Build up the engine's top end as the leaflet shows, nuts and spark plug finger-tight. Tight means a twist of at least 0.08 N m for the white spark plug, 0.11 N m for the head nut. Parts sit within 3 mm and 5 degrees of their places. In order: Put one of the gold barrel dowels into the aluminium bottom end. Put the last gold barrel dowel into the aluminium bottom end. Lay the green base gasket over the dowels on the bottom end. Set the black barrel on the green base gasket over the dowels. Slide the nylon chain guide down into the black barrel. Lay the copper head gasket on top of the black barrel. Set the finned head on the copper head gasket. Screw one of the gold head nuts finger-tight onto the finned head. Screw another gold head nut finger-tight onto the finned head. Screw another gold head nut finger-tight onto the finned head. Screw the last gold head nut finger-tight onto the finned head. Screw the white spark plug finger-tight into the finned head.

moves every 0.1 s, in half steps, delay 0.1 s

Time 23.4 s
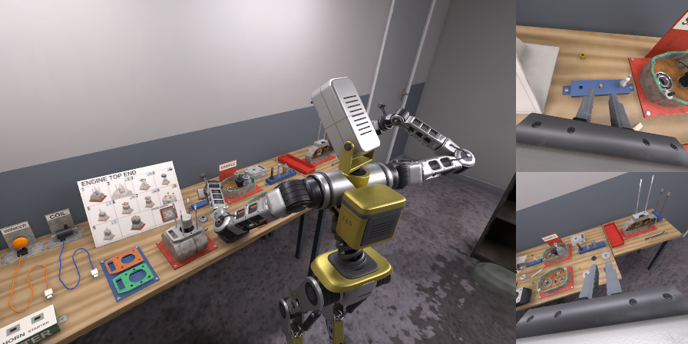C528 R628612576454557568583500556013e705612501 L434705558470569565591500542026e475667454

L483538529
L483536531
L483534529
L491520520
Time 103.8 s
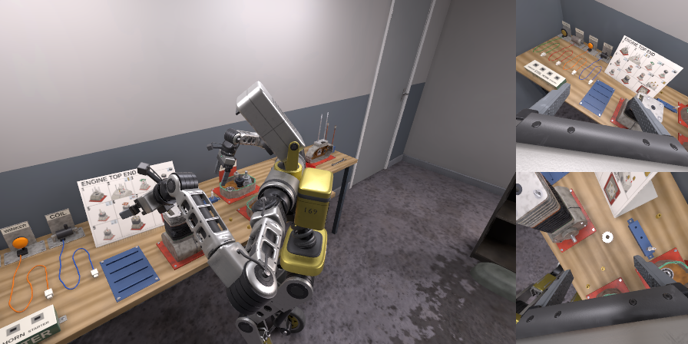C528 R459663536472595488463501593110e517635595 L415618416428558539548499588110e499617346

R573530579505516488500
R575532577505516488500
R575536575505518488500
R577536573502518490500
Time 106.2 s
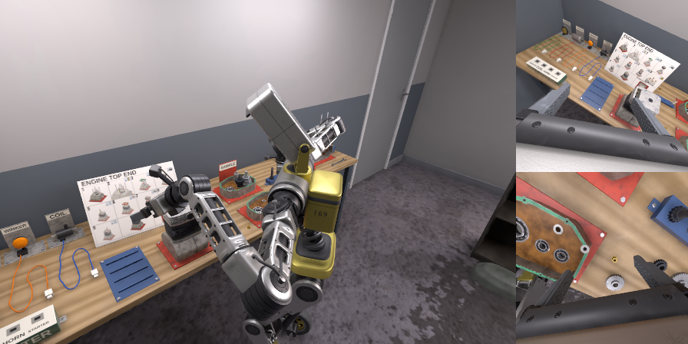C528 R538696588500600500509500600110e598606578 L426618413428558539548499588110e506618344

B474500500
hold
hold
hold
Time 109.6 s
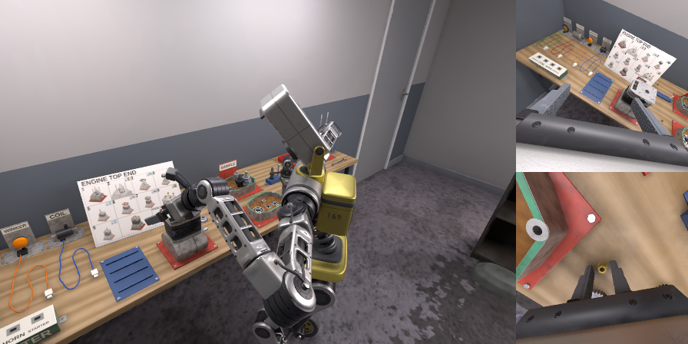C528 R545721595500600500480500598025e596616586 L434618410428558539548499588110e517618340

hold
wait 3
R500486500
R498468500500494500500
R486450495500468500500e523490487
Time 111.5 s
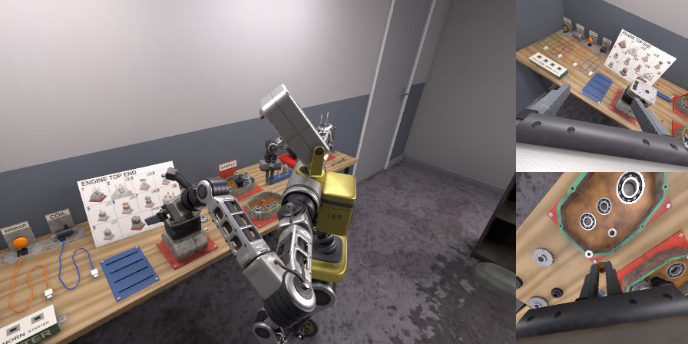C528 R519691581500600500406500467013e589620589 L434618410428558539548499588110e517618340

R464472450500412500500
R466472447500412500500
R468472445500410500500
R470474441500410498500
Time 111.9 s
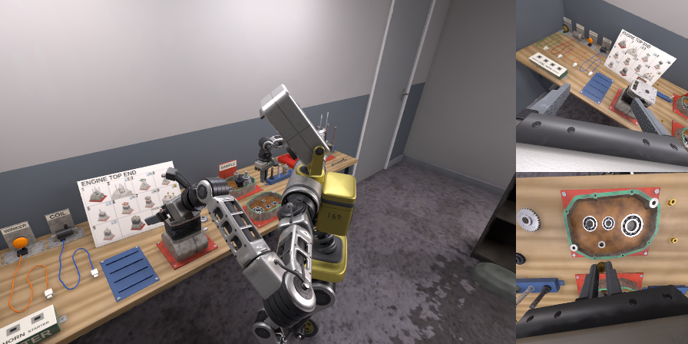C528 R511685571499600500445500416013e580626592 L434618410428558539548499588110e517618340

R471474437500412500500e436524509
R471474435500412500500e430520505
R473474433500414500500e424518501
R477478439500426500500
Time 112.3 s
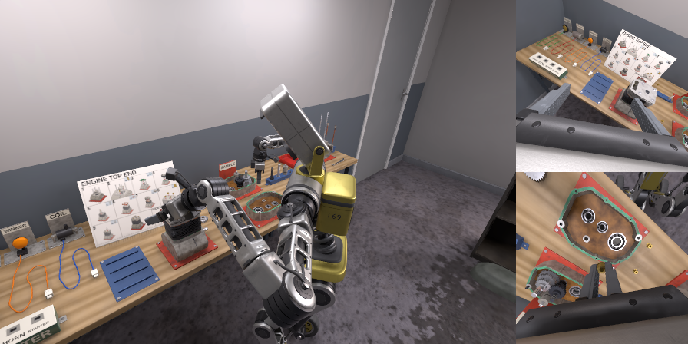C528 R504679557500600500509500400013e566631594 L434618410428558539548500588110e517618340

R482482451500442500500
R491490472500468500500
hold
R500500500498498500500
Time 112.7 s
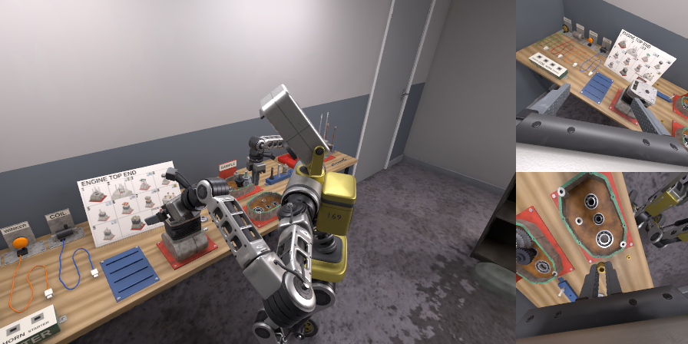C528 R500675547500600500550500413013e554634594 L434618410428558539548499588110e517618340

hold
hold
B501500501
B504500509
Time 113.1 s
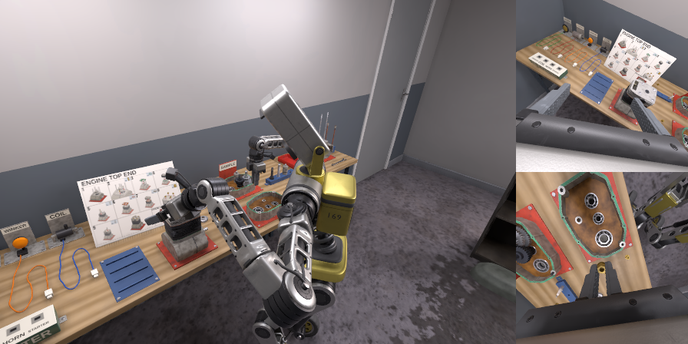C528 R500675547500600500551500414013e554634594 L434618410428558539548499588110e517618340

B510500524
B518501541
R496502498 L498502498 B524501555
B528501564
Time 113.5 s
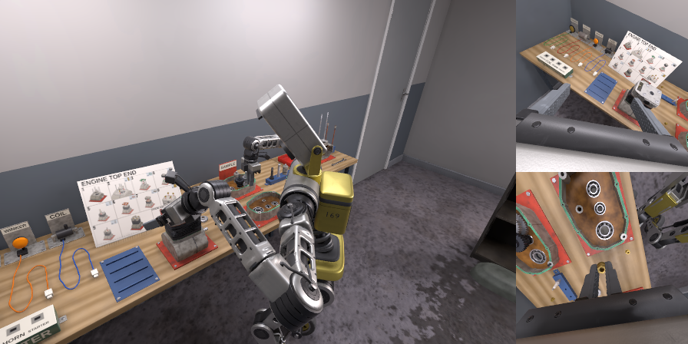C528 R491675544500600500556500417013e542634594 L434618403426557534542500591110e522618339

L500500498 B530502568
B529502567
B527502562
R500498500 B522501553
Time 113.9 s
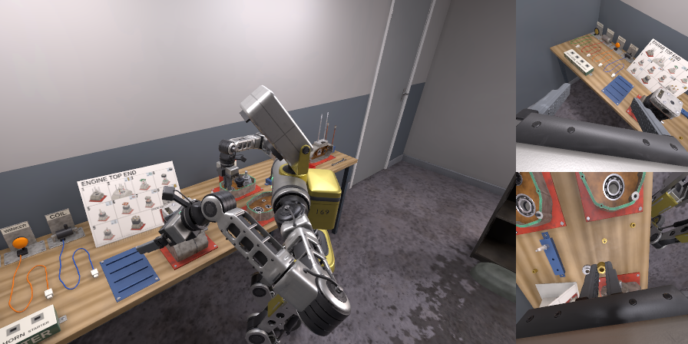C528 R464675532500600500571500430013e503634591 L436618382421558519523499597110e535618337

B516501539
B509500522
R502500502 L502498502
R502500504 L500500504
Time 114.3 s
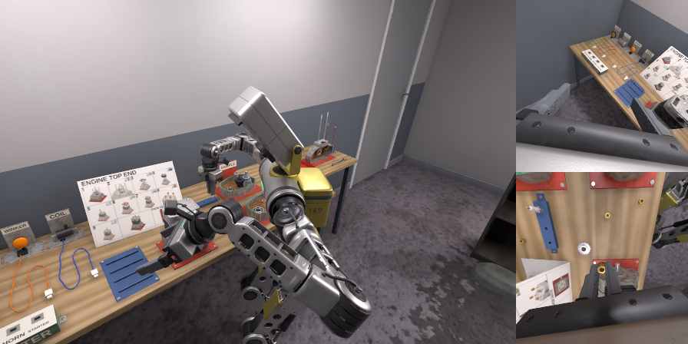C528 R449675521500600500579500439013e481634585 L440618369419558510511499599110e543618337

R502500502
hold
hold
hold
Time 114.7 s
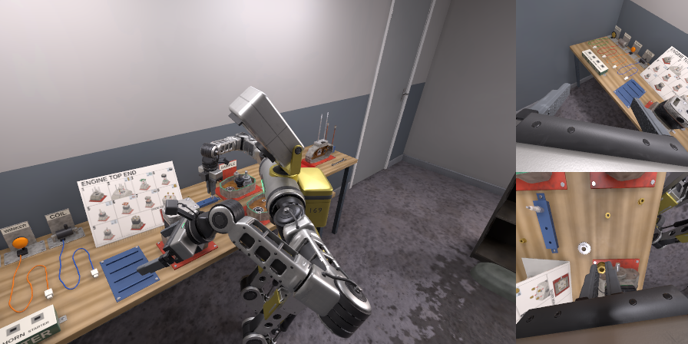C528 R449675522500600500579500439013e482634585 L440618370419558510511499599110e543618337

R493474488500498500500
R483446471500496500500
R468436449500494500500e430484453
R459442430500492500500e419466439
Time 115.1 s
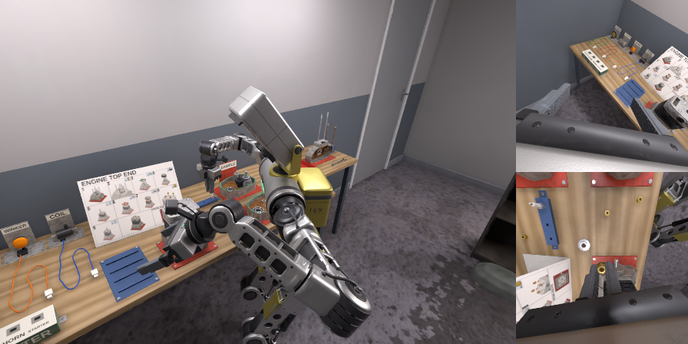C528 R447670519500600499580500440013e477633582 L440618370419558509511500599110e543618337

R453450416500490500500e419446431
R452458410500488500500e429444423
R452468406500488500500e437448419
R454478404500488500500e445460416
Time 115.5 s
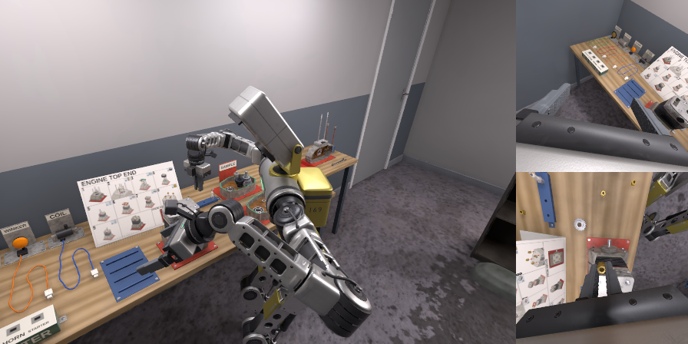C528 R437658502500600500584500446013e460624568 L440618370419558509511500599110e543618337

R458490400498490502500e452476412
R466506400498490502500e458494410
R478520415498490502500e469502425
R489526433
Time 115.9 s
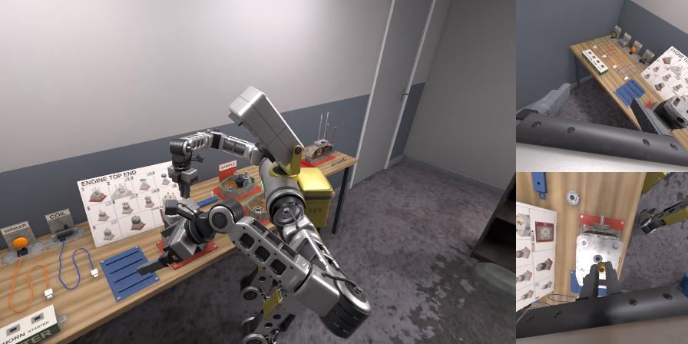C528 R428656481500600500588500453013e448618549 L440618370419558509511499599110e543618337

R496518464500496500500
R499506488500498500500
hold
hold
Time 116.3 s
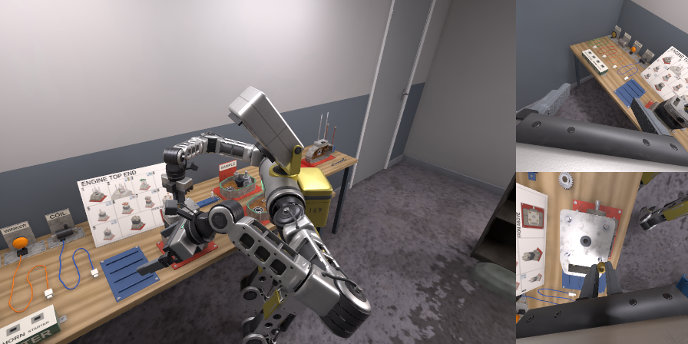C528 R426659472500600500590500456013e445619540 L440618370419558510511499599110e543618337

hold
hold
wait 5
R496514502
R494526504
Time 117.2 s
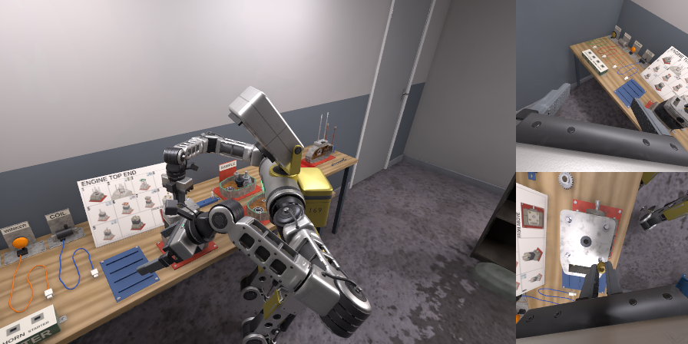C528 R426659472500600500590500456013e445619541 L440618370419558510511499599110e543618337

R496530504
R498524502
R500514500
hold
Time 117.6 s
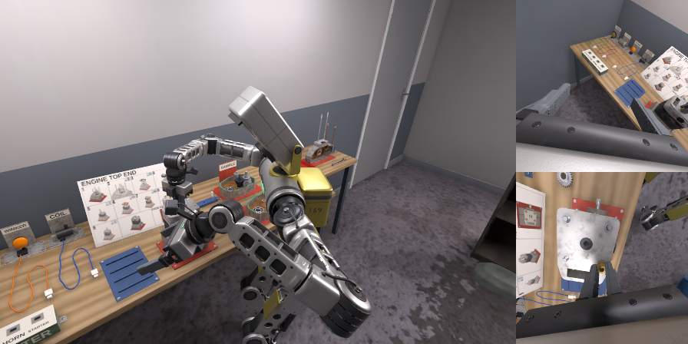C528 R426665473500600500590500456013e445622541 L440618370419558510511499599110e543618337

hold
R498500500500548500500
R498500500500594500500
R500500500500612500500
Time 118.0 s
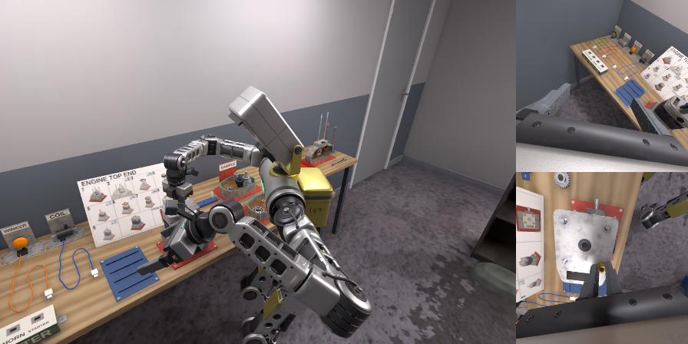C528 R426665473500600500583500445013e445622541 L440618370419558510511499599110e543618337

R500500500500614500500
R500498500500614500500
R500498500500614500500
R500498498500614500500
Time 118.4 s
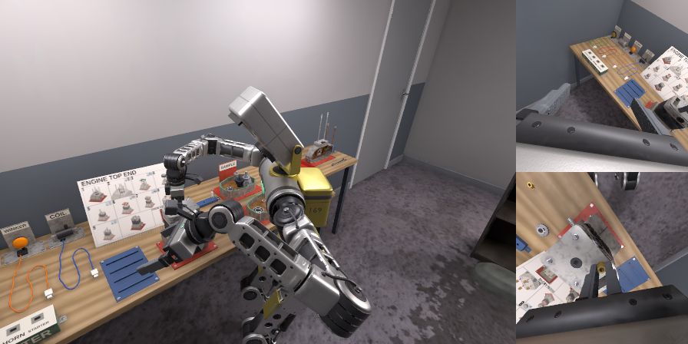C528 R426665473500600500515500401013e446621542 L440618370419558510511499599110e543618337

R500498498500614500500
R500498498500614500500e502486502
R500498498498614500500
R500498496498614500500
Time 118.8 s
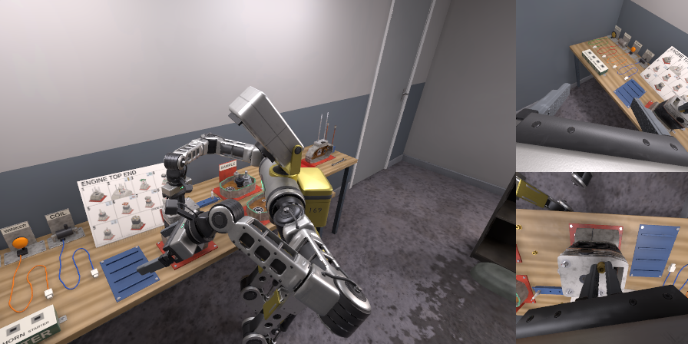C528 R426666474500600500436500423013e446620542 L440618370419558510511500599110e543618337

R500498496500614500500
R500498496500614500500
R500498496498614500500
R498498496498614500500
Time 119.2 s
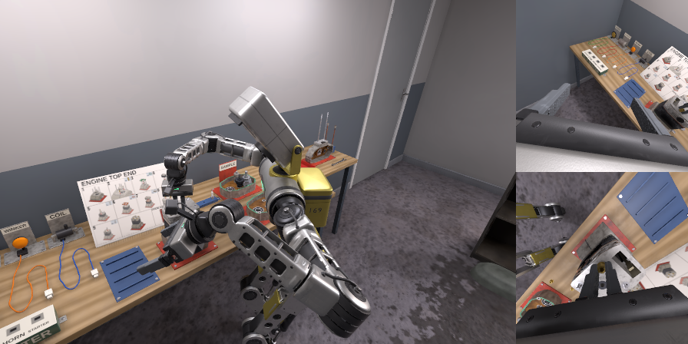C528 R426666474500600500400500496013e446619542 L440618370419558510511500599110e543618337

R498498496500614500500
R498498496500616500500
R498498496500616500500
R496498496500614502500
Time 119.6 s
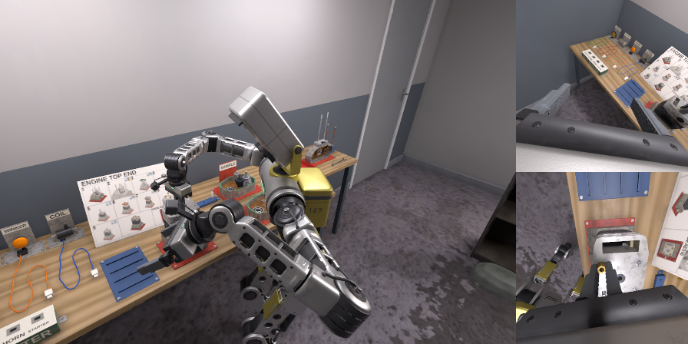C528 R426666474501600500431500572013e446618542 L440618370419558510511500599110e543618337

R496498496500614502500e502486500
R496498498500614502500
R496498498500614502500
R496498498500614500500
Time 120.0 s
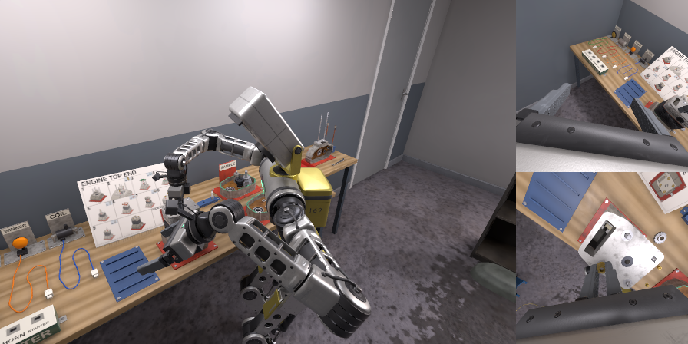C528 R426666473500600500508500600013e446616542 L440618370419558509511500599110e543618337

R496498498500616500500
R496498498500616502500
R496498500500614502500
R496498500500614500500
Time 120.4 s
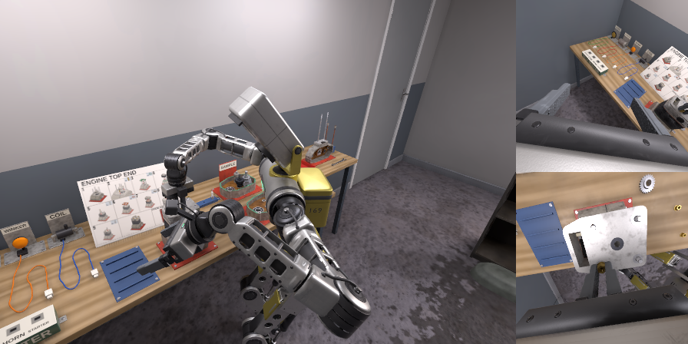C528 R426666473500600500580500560013e447614542 L440618370419558509511499599110e543618337

R498498500500606500500e502484498
R498498500500568500500
R498498500500526500500
hold
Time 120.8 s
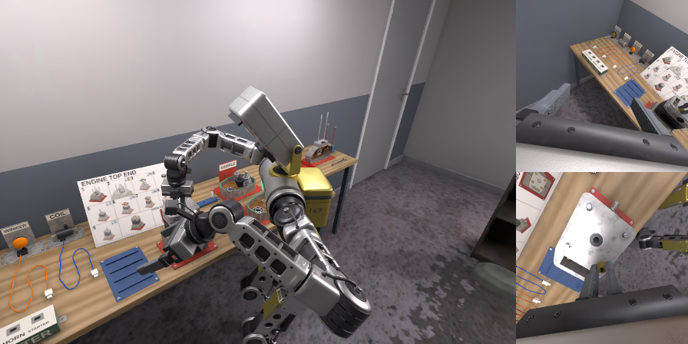C528 R426666473500600499600500494013e447612542 L440618370419558510511499599110e543618337

hold
R498498500500500500510
hold
hold
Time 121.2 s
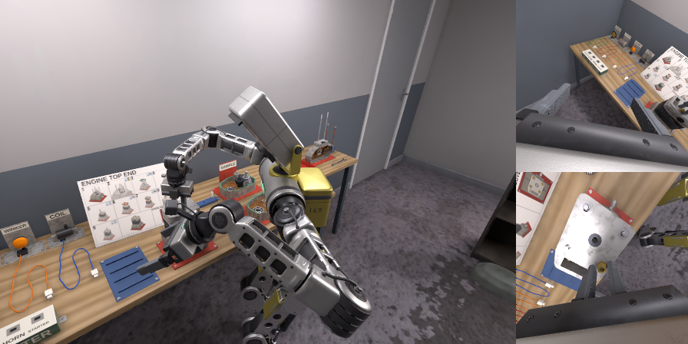C528 R426665473500600499600500492023e447612542 L440618370419558510511499599110e543618337

hold
R502502500500492500500
R502502500500450500500
R500500500500408500500
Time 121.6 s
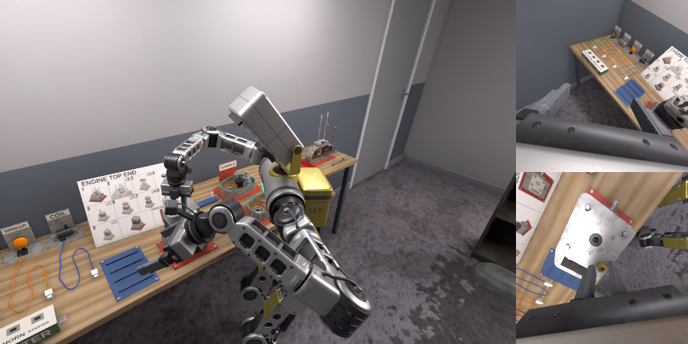C528 R426666473500600499600500498023e447612542 L440618370419558510511499599110e543618337

R500500500500386500500
R500500500500382502500
R500500500500382502500
R500500500500382500500
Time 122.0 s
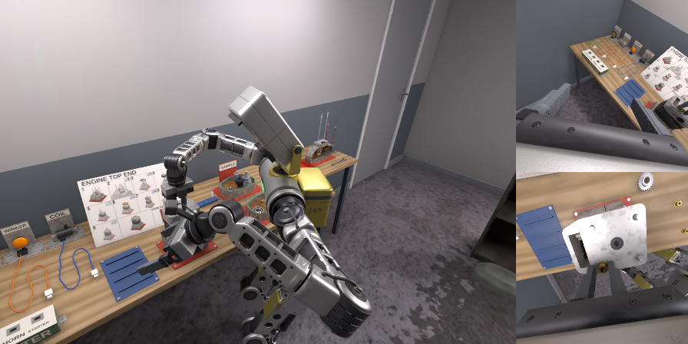C528 R426665473500600500569500572023e446614542 L440618370419558510511499599110e543618337

R500502500500382500500
R500500500500382500500
R500500502500382502500e500502500
R500500500500382502500
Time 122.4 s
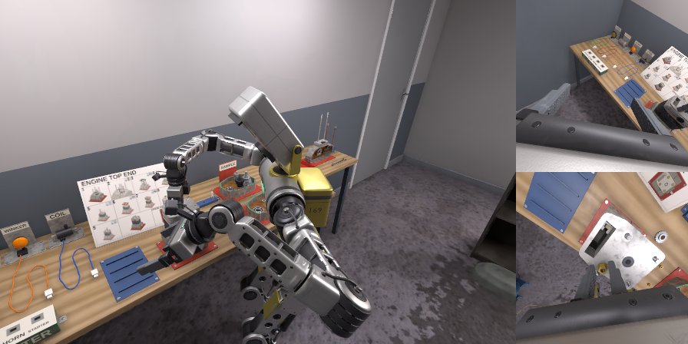C528 R426666473500600500489500599023e446617542 L440618370419558510511499599110e543618337

R500500500500382500500
R500500500500382500500
R500500500500382500500
R500500500500382500500
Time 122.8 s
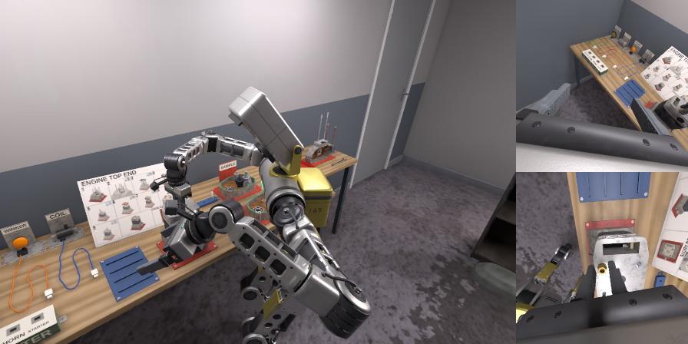C528 R426666473500600500417500556023e446618542 L440618370419558510511499599110e543618337

R500500500500382500500
R500500500500382500500
R500500500500380500500
R500500500500382500500e500500500
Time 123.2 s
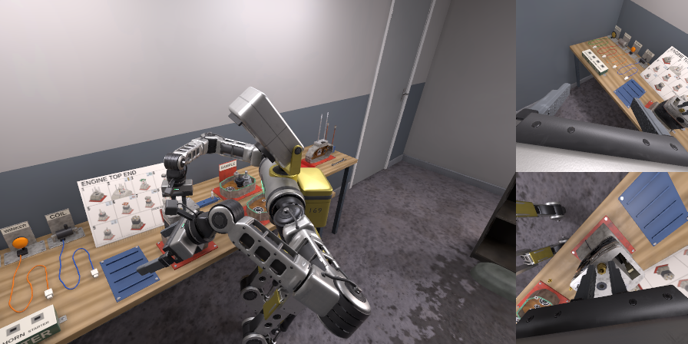C528 R426666473500600500404500472023e446620542 L440618370419558510511499599110e543618337

R500500500500382500500
R500500500500382500500
R500500500500382500500
R500500500498382500500
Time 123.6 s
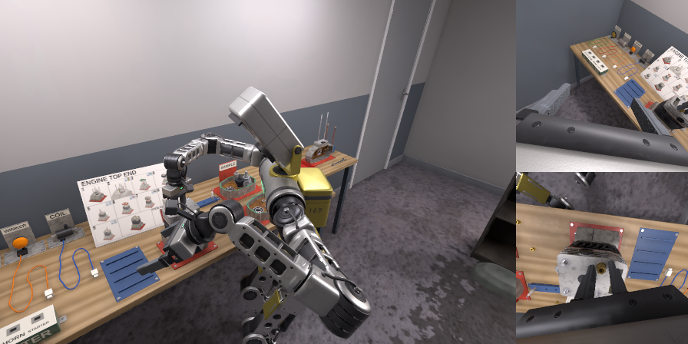C528 R426666473500600500460500408023e446620542 L440618370419558510511499599110e543618337

R500500500500382500500
R500500500500390500500
R500500500500430500500
R500500500500474500500
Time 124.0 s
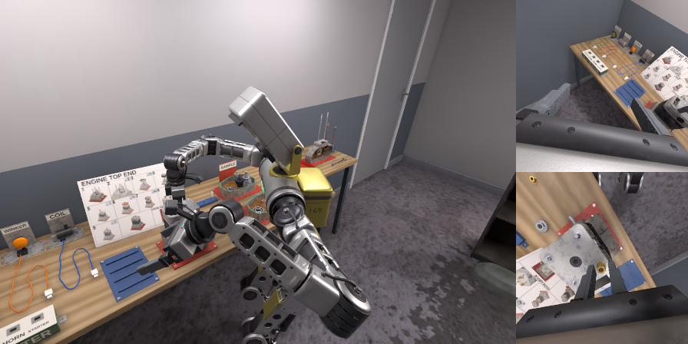C528 R426666473500600500539500408023e445622542 L440618370419558510511499599110e543618337

hold
hold
R500500500500500500477
hold
hold
